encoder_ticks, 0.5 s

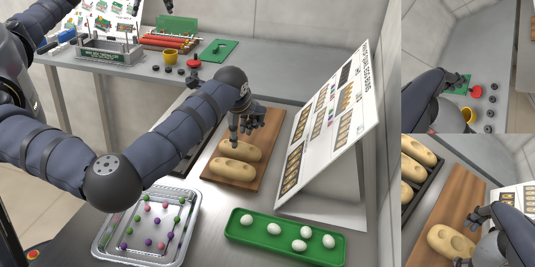R joints 86 52 -76 89 92 -64 -8, 611 -229 70, 0 -1 -100, 73 68 0, 52, tips 15 14 125, 23 80 125, 6 80 125, -10 40 66, -21 39 59. L joints 106 60 -65 109 82 -99 46, 501 280 254, 0 0 -100, -100 0 0, 96, tips 15 12 123, 21 -106 124, 4 -106 125, -13 -107 122, -28 -104 102. Torso joints 628. Camera 291 -941 605, 24 79 -56, 96 -30 -1
3029,2643,1180,3060,3092,1318,1962,52,15,14,125,23,80,125,6,80,125,-10,40,66,-21,39,59,3248,2728,1308,3285,2979,918,2571,96,15,12,123,21,-106,124,4,-106,125,-13,-107,122,-28,-104,102,628

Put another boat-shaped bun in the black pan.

2991,2643,1174,3056,3083,1351,1945,58,15,10,125,23,84,125,6,84,125,-10,41,65,-21,39,59,3248,2729,1308,3286,2979,919,2571,96,15,12,123,21,-106,124,4,-106,125,-13,-107,122,-28,-104,102,629
